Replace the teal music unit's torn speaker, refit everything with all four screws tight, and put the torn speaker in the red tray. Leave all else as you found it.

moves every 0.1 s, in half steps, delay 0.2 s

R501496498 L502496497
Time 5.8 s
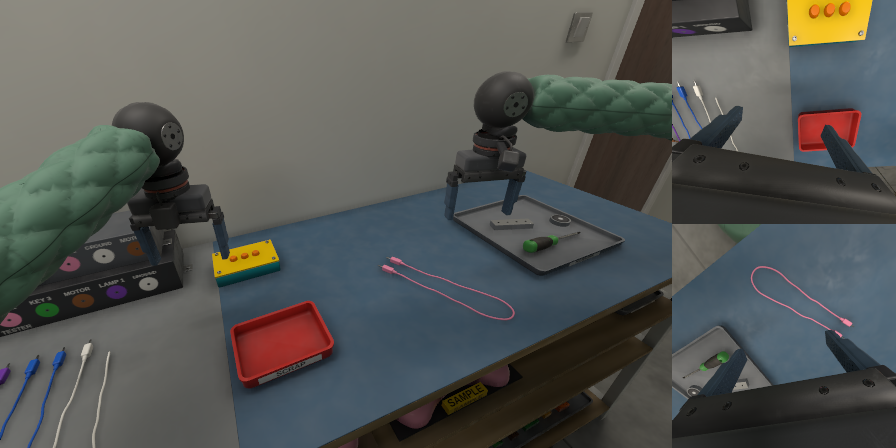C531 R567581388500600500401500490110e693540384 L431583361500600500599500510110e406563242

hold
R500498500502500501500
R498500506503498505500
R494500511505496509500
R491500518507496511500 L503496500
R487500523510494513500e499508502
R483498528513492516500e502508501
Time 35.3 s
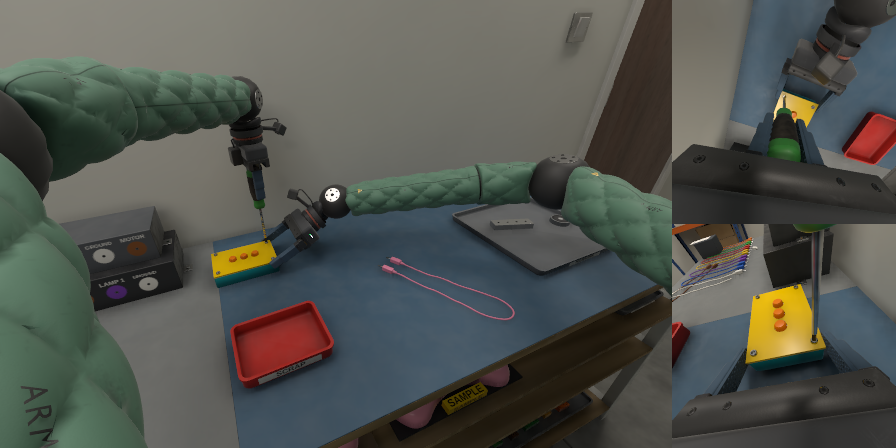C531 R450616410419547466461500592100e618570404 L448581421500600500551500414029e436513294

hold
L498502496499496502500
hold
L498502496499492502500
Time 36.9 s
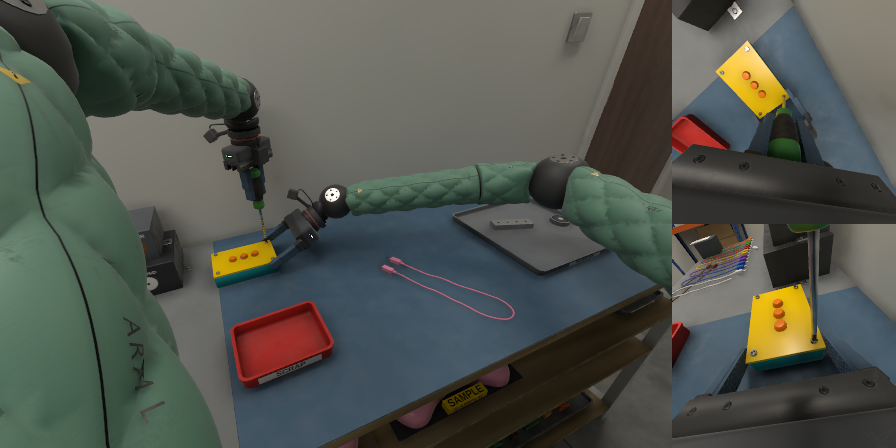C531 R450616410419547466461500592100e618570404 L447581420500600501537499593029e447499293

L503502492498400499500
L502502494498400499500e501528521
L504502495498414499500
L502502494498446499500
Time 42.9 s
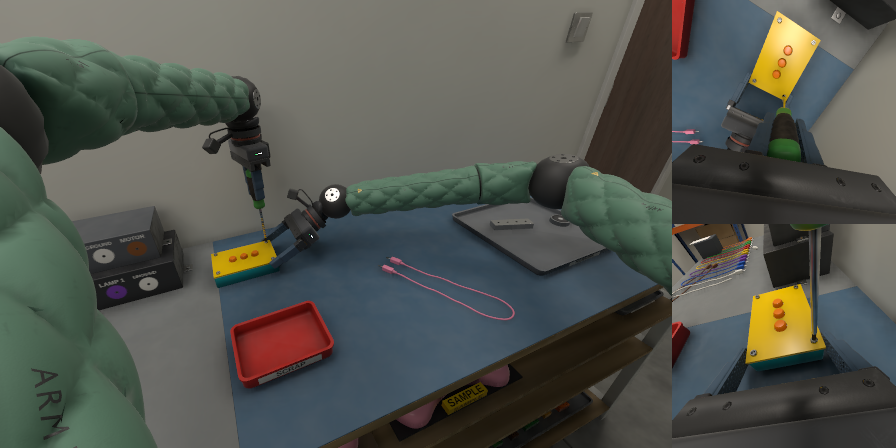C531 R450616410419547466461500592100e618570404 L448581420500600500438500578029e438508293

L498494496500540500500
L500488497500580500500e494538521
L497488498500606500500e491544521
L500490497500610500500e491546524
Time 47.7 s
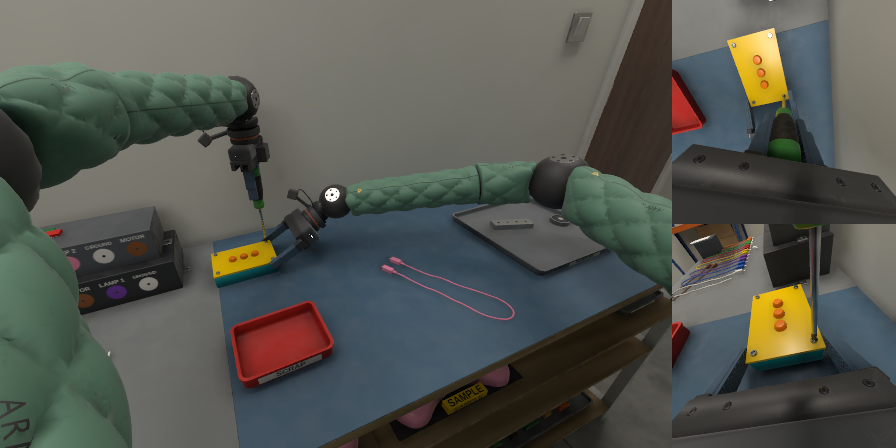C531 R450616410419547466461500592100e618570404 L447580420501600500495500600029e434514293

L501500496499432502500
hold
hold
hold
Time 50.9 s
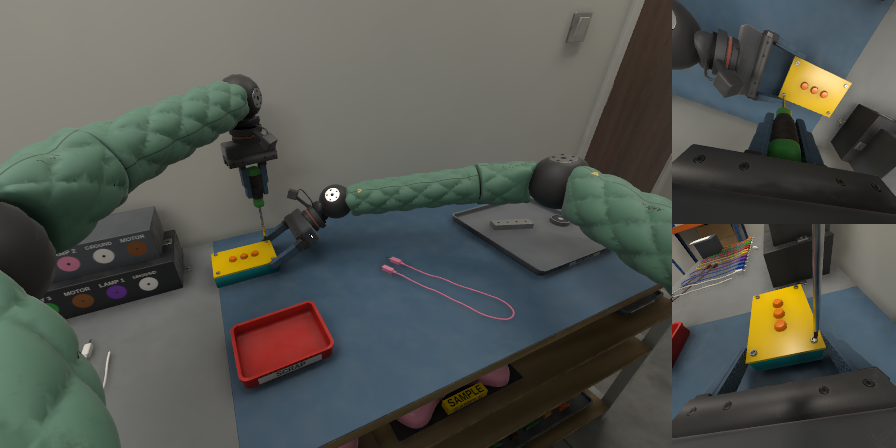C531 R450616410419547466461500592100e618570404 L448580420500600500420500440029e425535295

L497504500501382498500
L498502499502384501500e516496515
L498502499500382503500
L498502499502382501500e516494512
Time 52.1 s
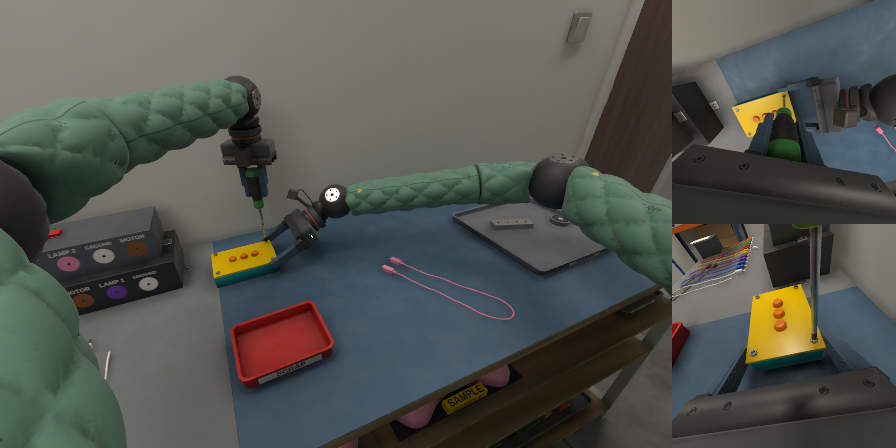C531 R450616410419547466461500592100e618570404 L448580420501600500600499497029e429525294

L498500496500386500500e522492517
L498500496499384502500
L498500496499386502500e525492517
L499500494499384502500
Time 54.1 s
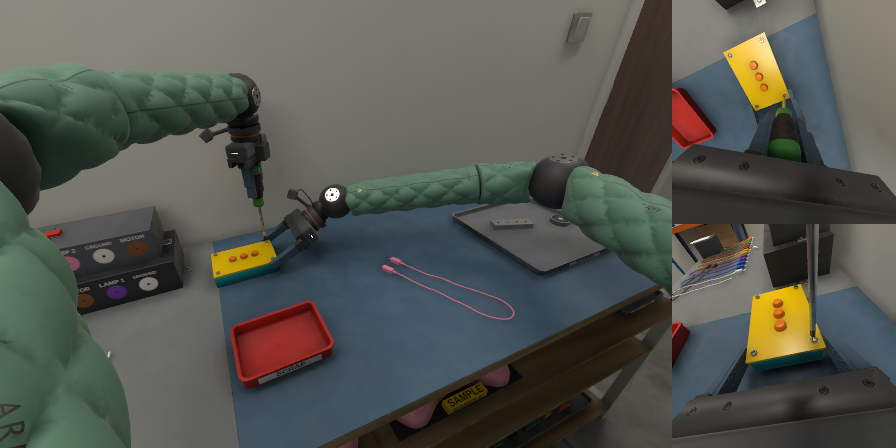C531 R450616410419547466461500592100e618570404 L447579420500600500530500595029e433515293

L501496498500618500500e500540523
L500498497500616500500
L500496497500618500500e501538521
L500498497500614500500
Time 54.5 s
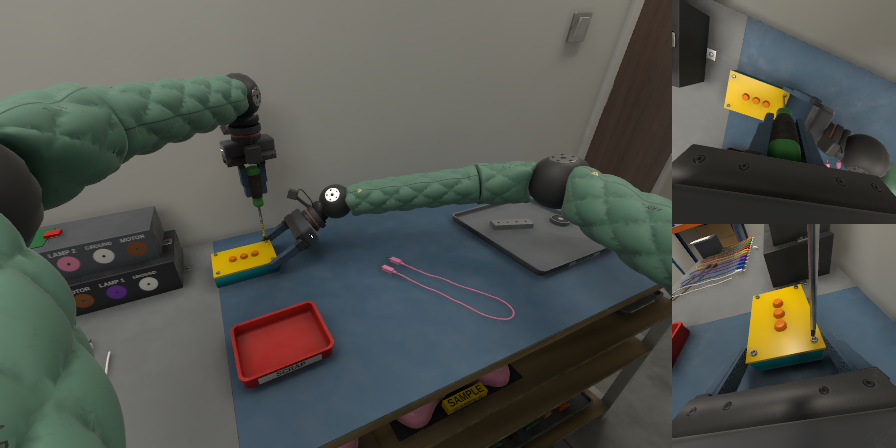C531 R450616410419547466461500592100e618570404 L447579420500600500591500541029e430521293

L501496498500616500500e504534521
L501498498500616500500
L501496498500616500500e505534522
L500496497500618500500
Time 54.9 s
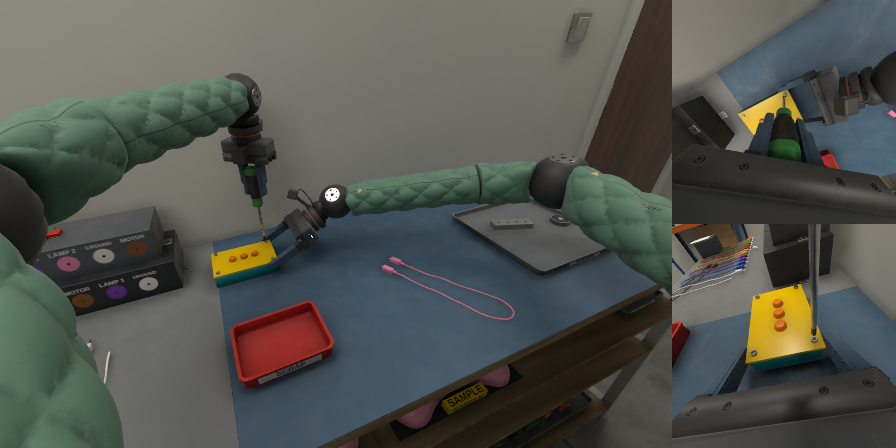C531 R450616410419547466461500592100e618570404 L448579420500600500592500460029e428525294

L501496496500618500500e505532519
L502498497500616500500
L502496497500618500500e508528519
L501498496500618500500
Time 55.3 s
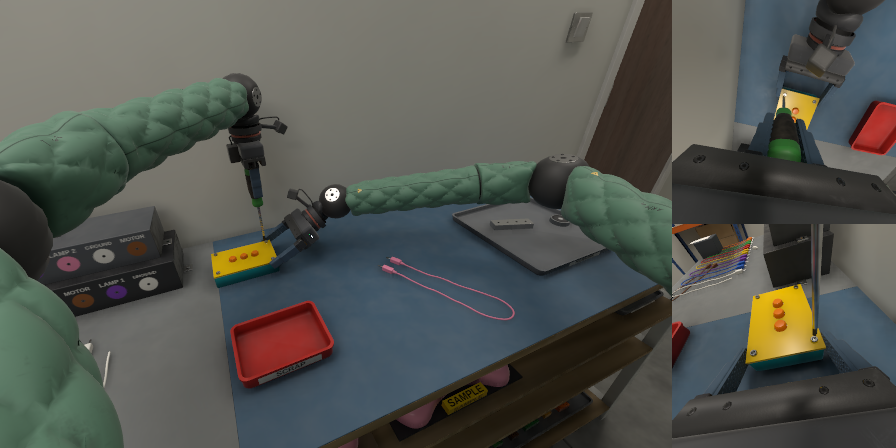C531 R450616410419547466461500592100e618570404 L448579420500600500532500405029e427530294

L501496496500616500500e506528518
L501498496500616500500
L501502496500618500500e506530518
L499508494500602500500
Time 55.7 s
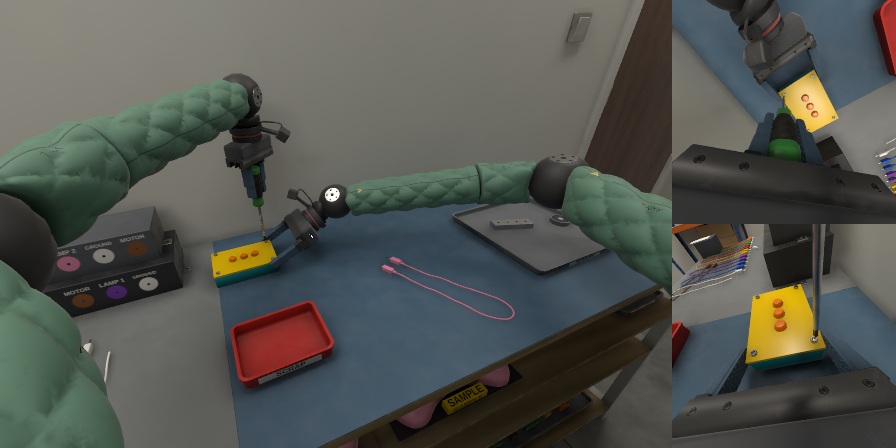C531 R450616410419547466461500592100e618570404 L448579420500600500451500413029e426533295

L500504497501522498500e509518517
L498504499501440498500
L498500499500396500500e514500514
L498500499502386501500
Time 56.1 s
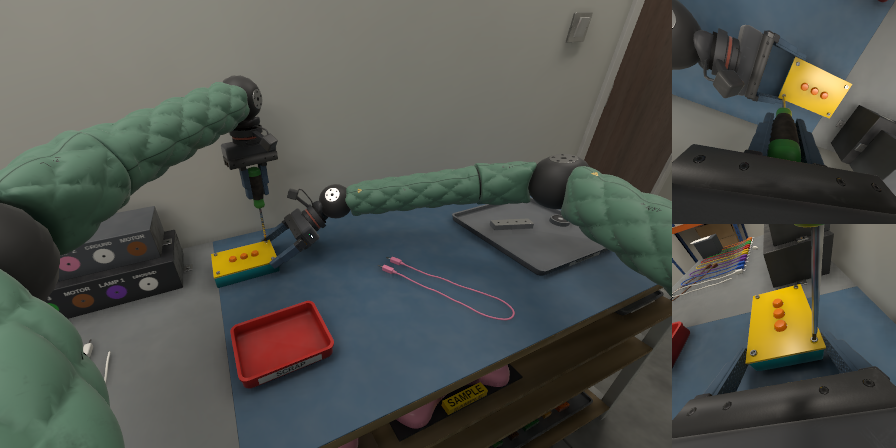C531 R450616410419547466461500592100e618570404 L448580420500600500420500439029e425536295

L498500499502382501500e514496514
L498500499502386501500
L498500499502386501500e517492514
L497500498502384501500
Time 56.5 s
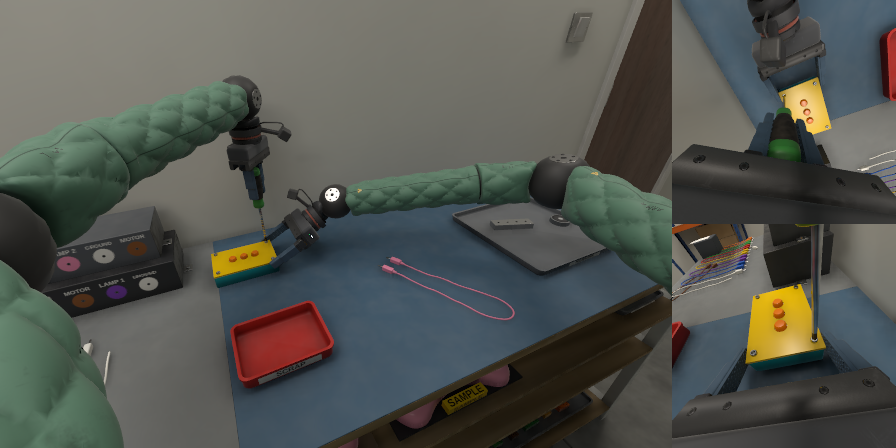C531 R450616410419547466461500592100e618570404 L448580420501600500489500401029e426533295

L497500498502384501500e516494512
L497500498500384503500
L498500499500382503500e519494515
L498500496500386503500
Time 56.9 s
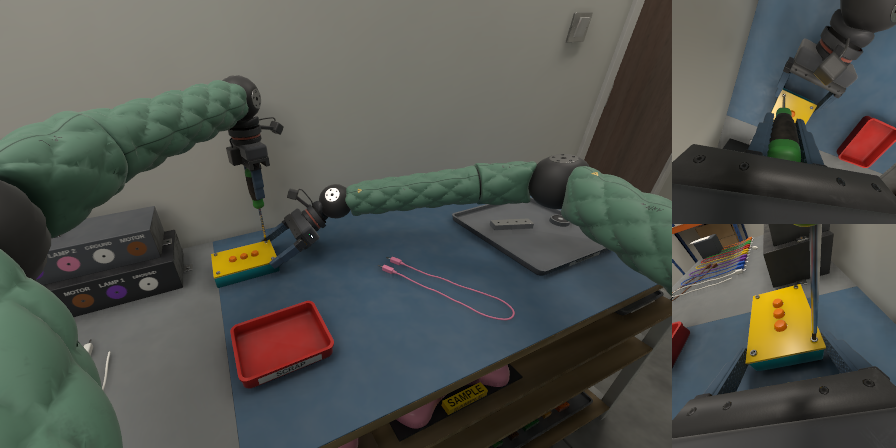C531 R450616410419547466461500592100e618570404 L448580420501600500566499425029e427529294

L498500496500386503500e519494515
L498500496500388500500
L498500496499386502500e522492515
L498500496499386502500
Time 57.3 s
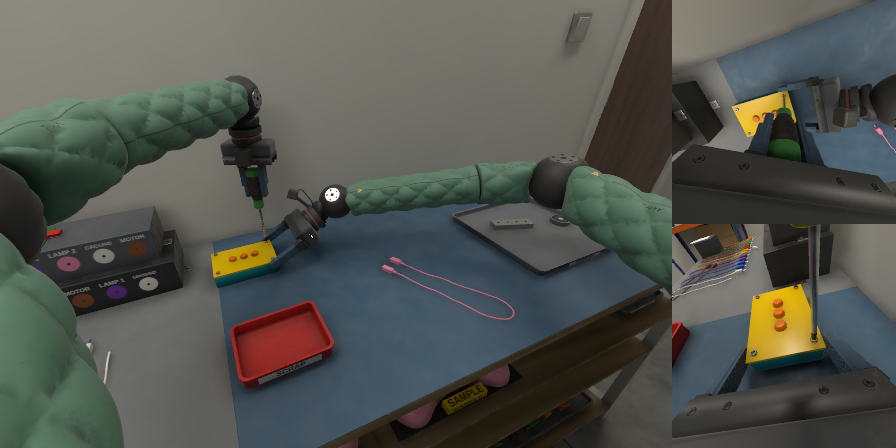C531 R450616410419547466461500592100e618570404 L448580420500600500600500497029e428525294

L498500496499386502500e522492517
L498500496500384500500
L498500496500386500500e523492516
L499500494499388502500
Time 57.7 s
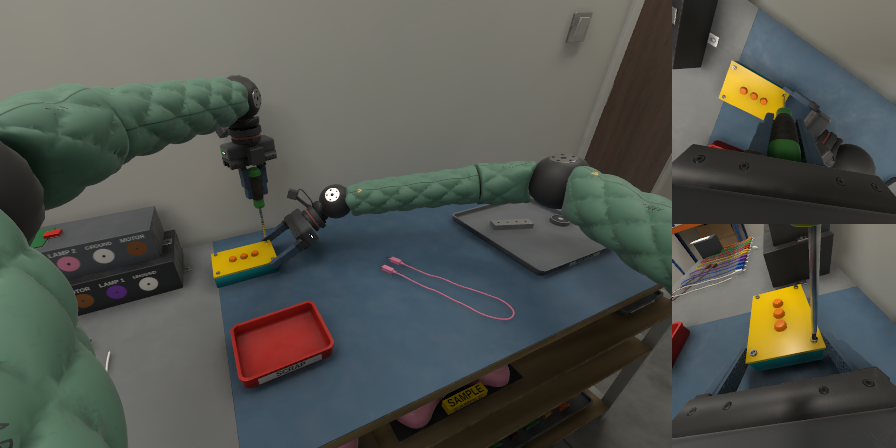C531 R450616410419547466461500592100e618570404 L448580420501600500569500572029e431521294

L501500496500384503500e526490518
L501500496499384502500
L500500497499388502500e528490520
L498500496500392500500
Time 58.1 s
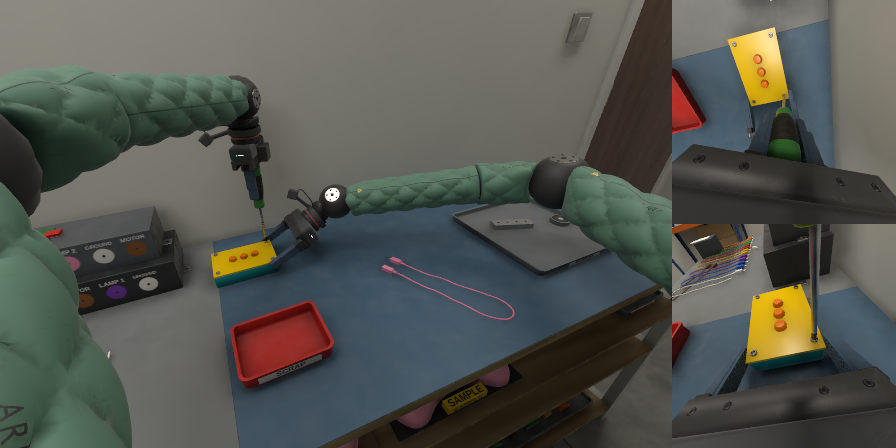C531 R450616410419547466461500592100e618570404 L448580420500600500494500600029e433515293

L501500496502430501500
L501500496500472503500
L500500497
hold
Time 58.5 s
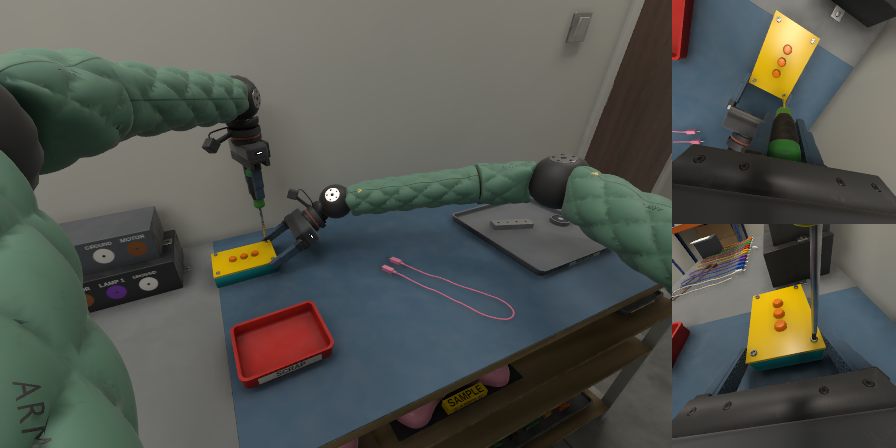C531 R450616410419547466461500592100e618570404 L448580420501600500438500579029e436511293

L498498496500508500500
L498494496500540500500e503524518
L501488496500576500500
L501488496502602501500e494538521
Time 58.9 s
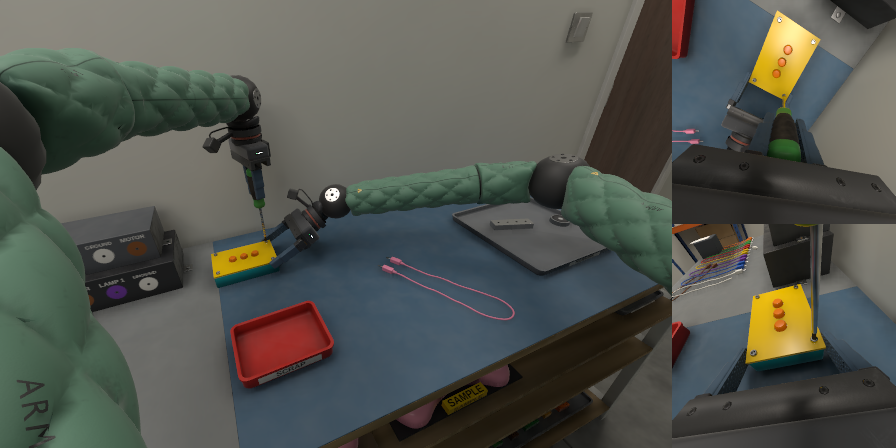C531 R450616410419547466461500592100e618570404 L448580420501600500441500581029e436511293

L498492496500612500500e493542518
L497494498500616500500e494546521
L498496496500616500500
L500498497500616500500e494546521
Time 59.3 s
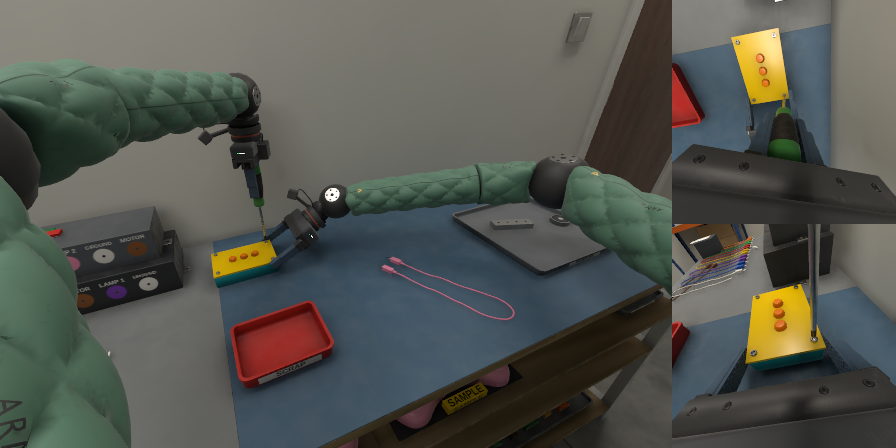C531 R450616410419547466461500592100e618570404 L448579420500600500510500600029e434514293

L500496497500616500500
L498496499500618500500e500540523
L497496498500618500500
L500498497500616500500e501538521
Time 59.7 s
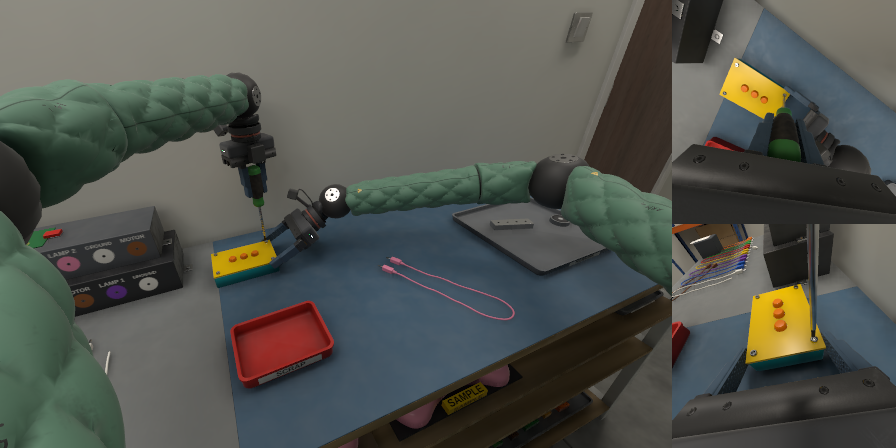C531 R450616410419547466461500592100e618570404 L448579420500600500581500559029e431520293

L500498497500614500500
L501496498500616500500e505534522
L501498498500618500500
L501496498500616500500e505534519
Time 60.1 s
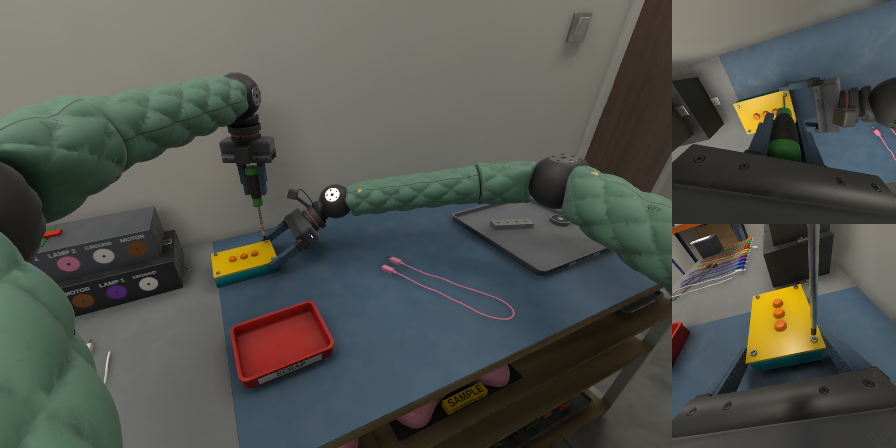C531 R450616410419547466461500592100e618570404 L447579420500600500600500491029e428525294

L500496497500614500500e505532519
L500496497500618500500
L501498498500618500500e506532518
L502496497501616498500
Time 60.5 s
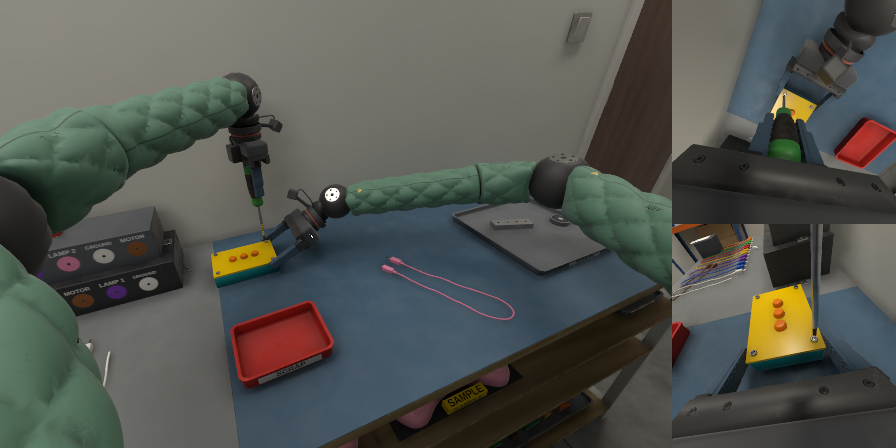C531 R450616410419547466461500592100e618570404 L448579420500600500550500414029e427529294

L502496497500616500500e508528519
L501498496500618500500
L501496496500614500500e508528519
L499502494501616498500e505528517
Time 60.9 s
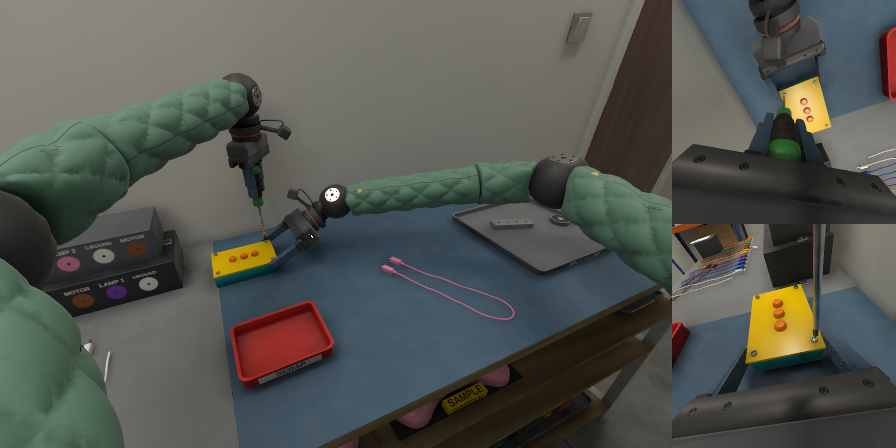C531 R450616410419547466461500592100e618570404 L448579420500600500469500405029e426533295

L498506496500602500500
L500506497500526500500
L500502497500440500500e512508514
L498500499502396501500
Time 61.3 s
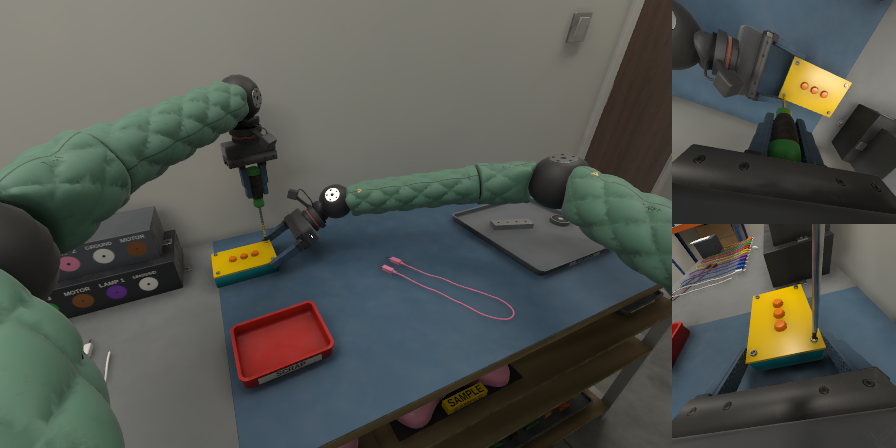C531 R450616410419547466461500592100e618570404 L448580420500600500414500449029e425536295

L498500499502386501500e514498514
L498500499502384501500
L498500499502384501500e516496512
L497500498502386501500
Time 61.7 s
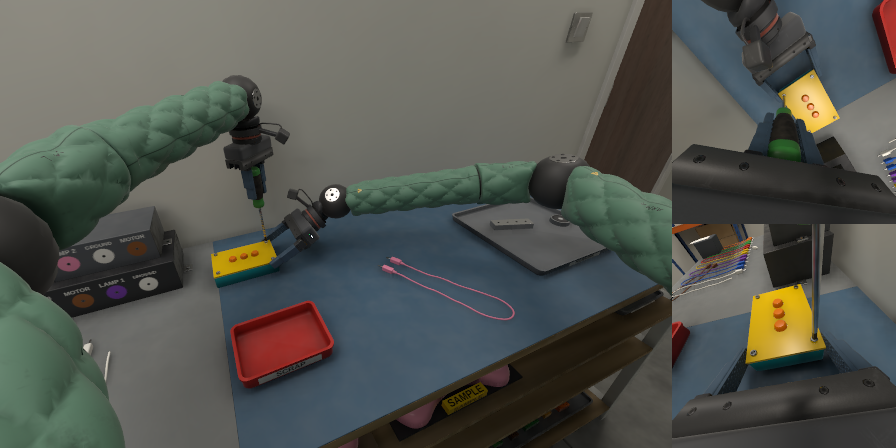C531 R450616410419547466461500592100e618570404 L448580420500600500469500405029e425534295

L497500498502386501500e516494512
L497500498502384501500
L500500497500384503500e517494514
L500500497500386503500
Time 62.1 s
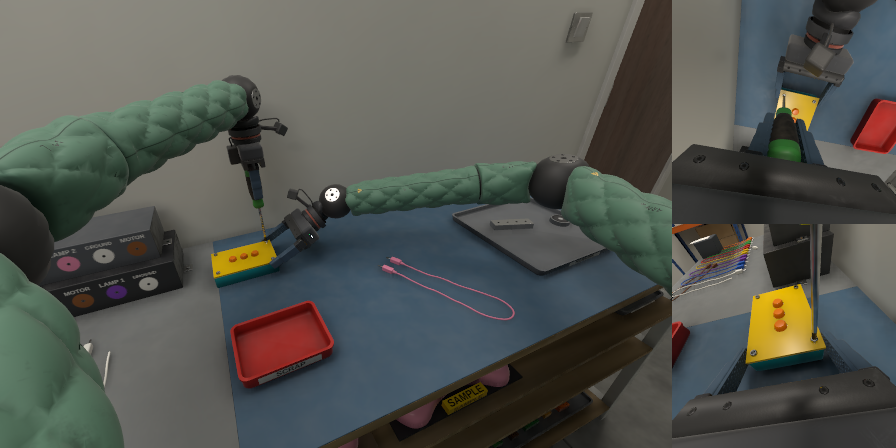C531 R450616410419547466461500592100e618570404 L448580420501600500549499413029e426531295

L498500496500386503500e517492514
L498500496502382501500
L498500496502382501500e519490515
L498500496499384502500
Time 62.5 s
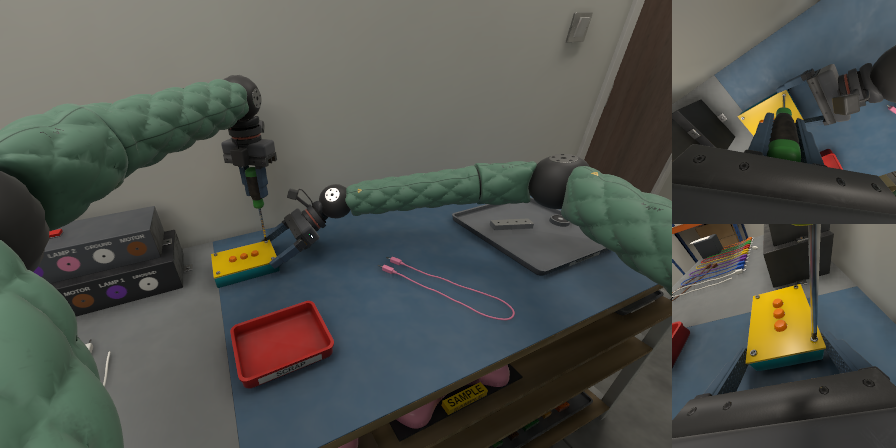C531 R450616410419547466461500592100e618570404 L448580420501600500597499476029e428527294

L498500496499384502500e522492517
L498500496499386502500
L498500496499384502500e523490516
L498500496499388502500
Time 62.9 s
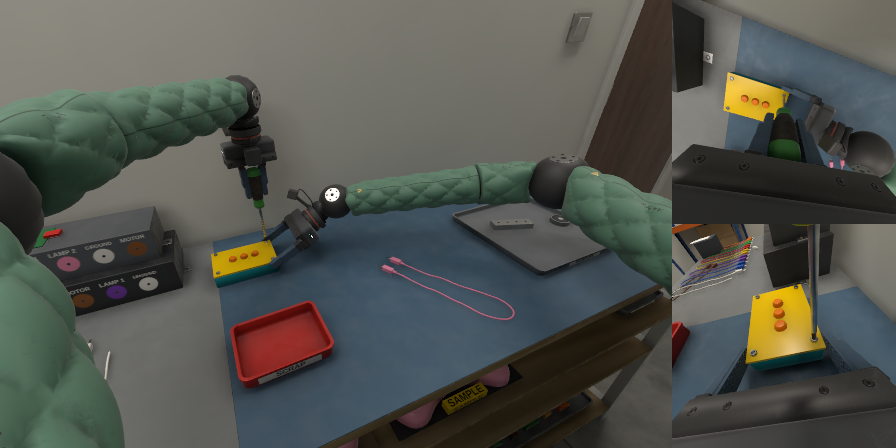C531 R450616410419547466461500592100e618570404 L448580420501600500583499556029e429522293

L500500497499386502500e526490518
L500500497500384503500
L501500496500386503500e526490518
L500500497499384502500
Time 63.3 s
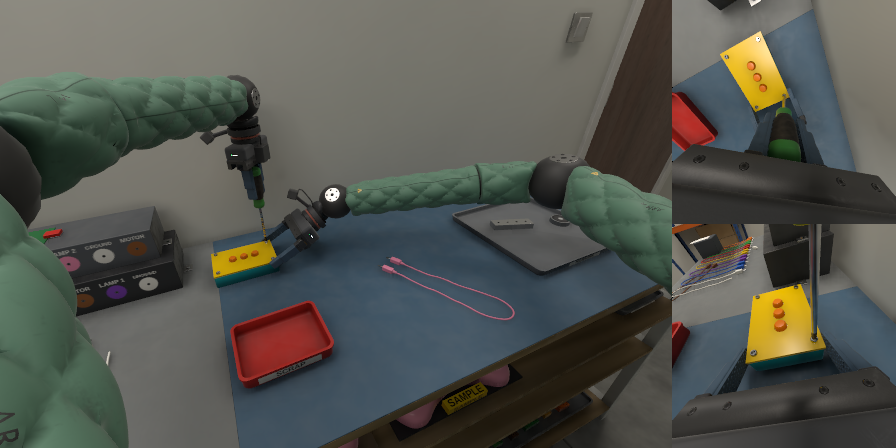C531 R450616410419547466461500592100e618570404 L448580420501600500515500599029e432517293

L500500497499392502500e528492520
L498500496499432502500
L499500494502472501500
hold
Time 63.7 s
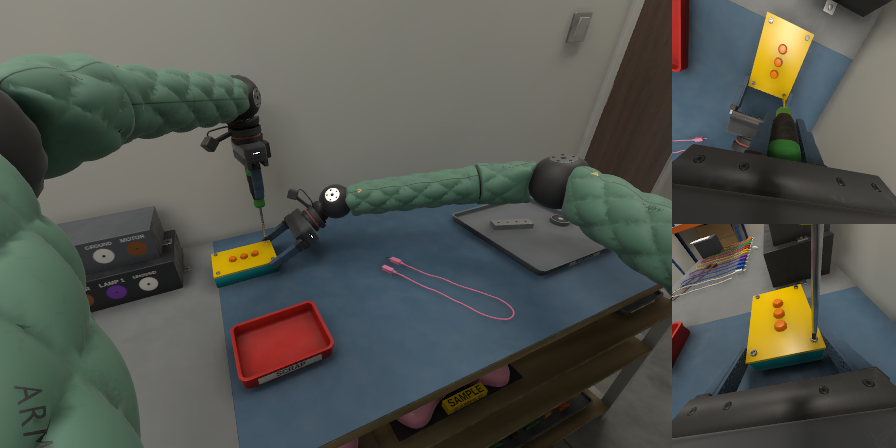C531 R450616410419547466461500592100e618570404 L448580420501600500442501581029e436512293

hold
L500494497499540502500
L500488497499580502500e500536523
L500488497500604500500e497538520
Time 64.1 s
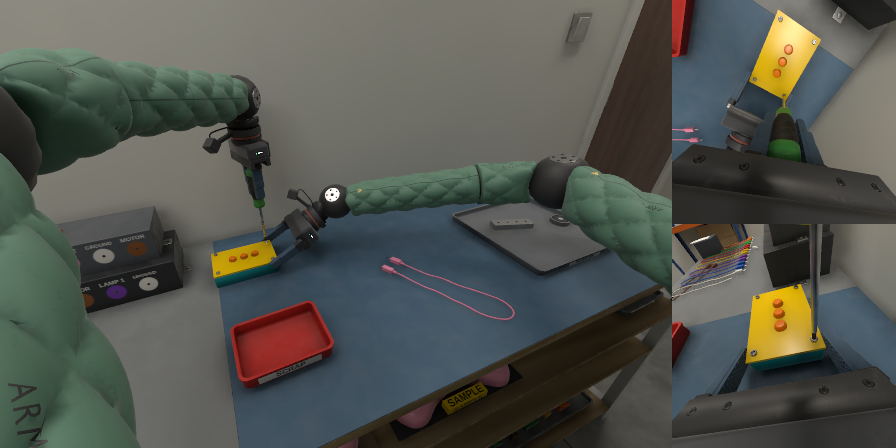C531 R450616410419547466461500592100e618570404 L448580420501600500439500580029e436511293

L499490494500612500500e493540518
L499496494500616500500e492544519
L498496496500616500500
L498496499500618500500e494546521
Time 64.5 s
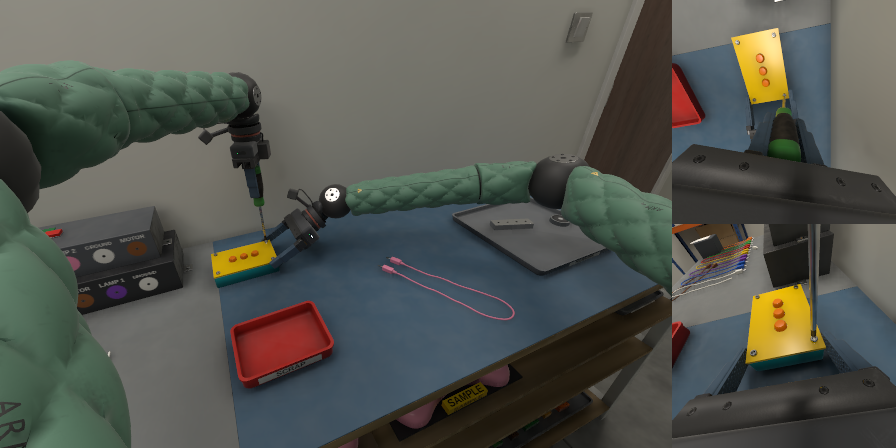C531 R450616410419547466461500592100e618570404 L448579420500600500510500600029e434514293

L498498496500616500500
L500496497500614500500e499540520
L498496496500618500500
L498496499500616500500e503538522
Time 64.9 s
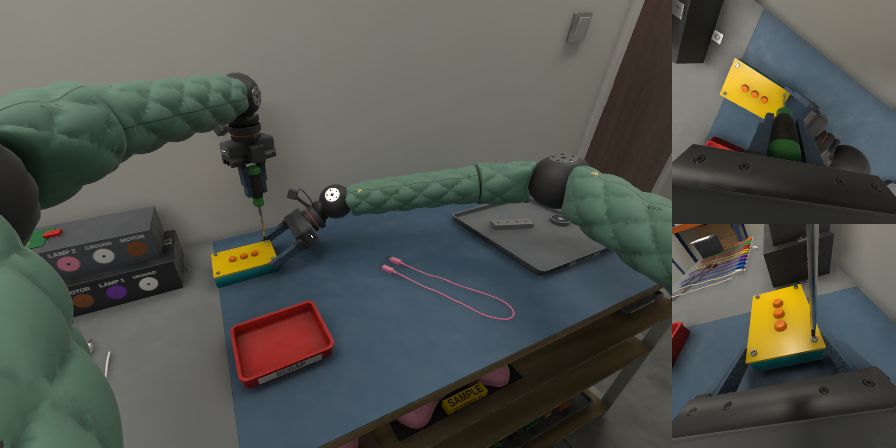C531 R450616410419547466461500592100e618570404 L448579420500600500581500559029e430520293

L498498499500616500500
L501496498500616500500e504534521
L500498497500616500500
L501494498500618500500e507532521
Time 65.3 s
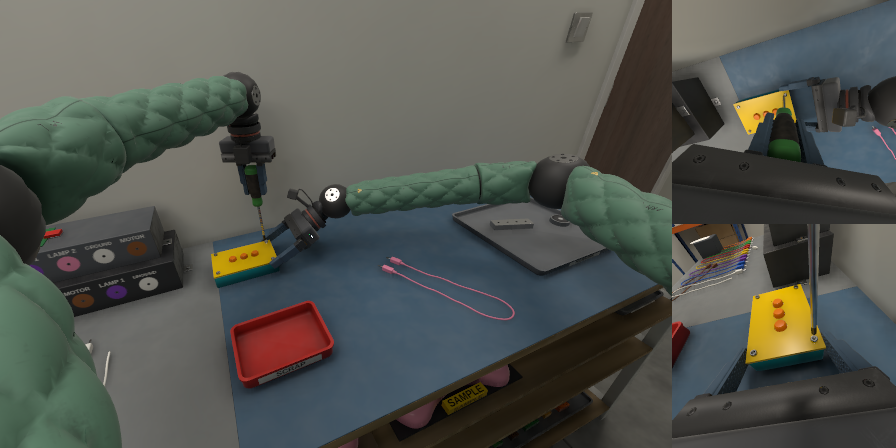C531 R450616410419547466461500592100e618570404 L447579420500600500598500481029e428525294

L500498497500618500500
L501496498500616500500e508530522
L500498497500616500500
L501496498500614500500e508530519
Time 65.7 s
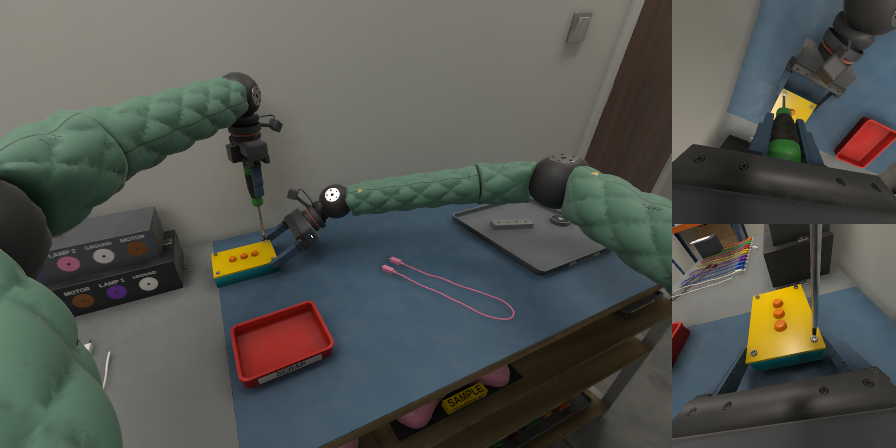C531 R450616410419547466461500592100e618570404 L447579420500600500550500413029e427529294

L500498497500618500500e508530519
L501496498500616500500
L501498496501618498500e506528518
L501502496501616498500
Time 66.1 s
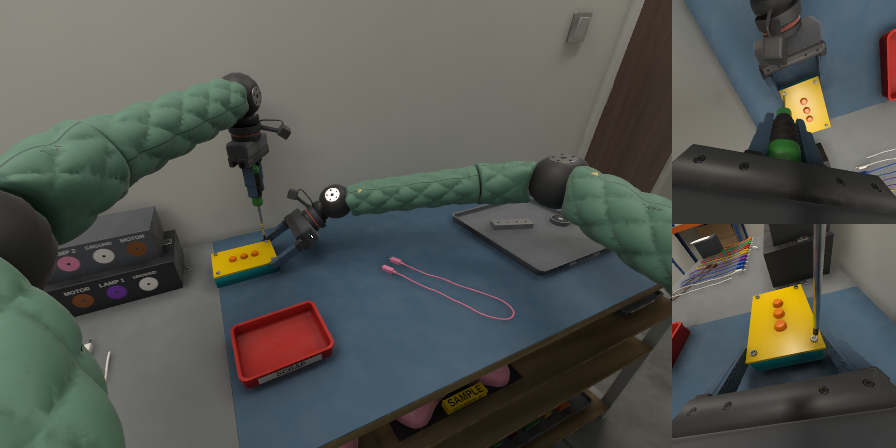C531 R450616410419547466461500592100e618570404 L448579420500600500470500405029e426533295

L501506496500600500500e506530518
L500506497500522500500
L498502499502440501500e512506514
L497500498502394501500
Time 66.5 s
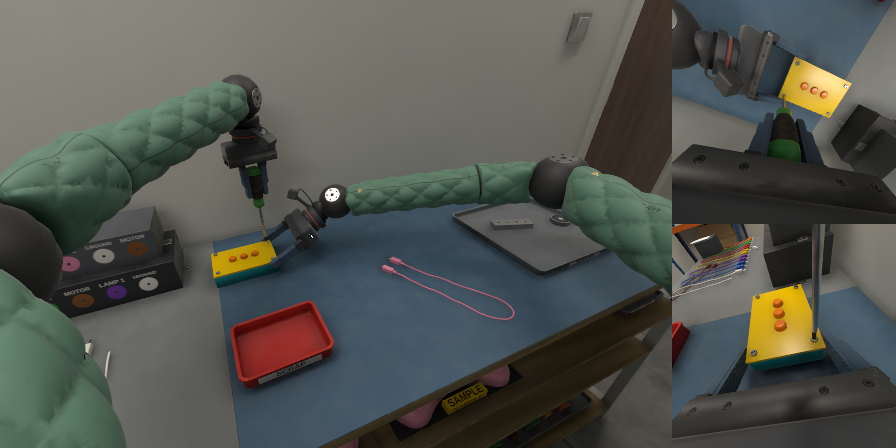C531 R450616410419547466461500592100e618570404 L448580420500600499414500450029e425536295

L498500499502384501500e514496511
L497500498502382501500
L497500498502384501500e514494511
L497500498502384501500
